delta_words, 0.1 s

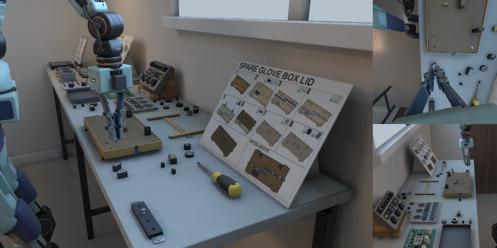R -197 316 835, 0 100 0, 74 0 67, 7. Base. Camera 422, 0 33 94, 100 1 0

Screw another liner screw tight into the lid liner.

R left 18 down 7 away 44 ccw 8 tipleft 1 close 7 B500500500
